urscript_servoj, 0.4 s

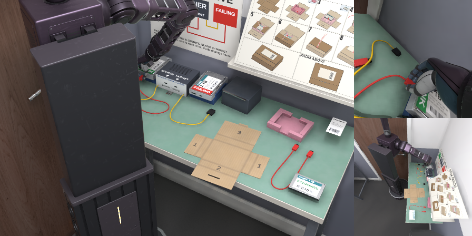R joints 36 66 -92 73 -5 11 70, 385 -367 43, 0 1 -100, 86 52 1, 11, tips 12 27 104, 19 51 105, 5 50 104, -9 36 47, -19 35 43. Torso joints 851. Base. Camera -996 261 1138, 65 -37 -66, -51 -86 -1
servoj([0.6351, 1.1486, -1.6100, 1.2783, -0.0808, 0.1901, 1.2246])
rq_move(221)
set_thumb([0.012, 0.027, 0.104])
set_index([0.019, 0.051, 0.105])
set_middle([0.005, 0.050, 0.104])
set_ring([-0.009, 0.036, 0.047])
set_little([-0.019, 0.035, 0.043])
set_torso([0.851])
set_base([0.000, 0.000, 0.0000])

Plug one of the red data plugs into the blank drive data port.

servoj([0.6655, 1.1303, -1.6394, 1.1940, -0.1070, 0.2844, 1.2207])
rq_move(255)
set_thumb([0.014, 0.046, 0.097])
set_index([0.018, 0.040, 0.101])
set_middle([0.005, 0.040, 0.100])
set_ring([-0.009, 0.036, 0.046])
set_little([-0.018, 0.035, 0.044])
set_base([0.000, 0.000, -0.0002])
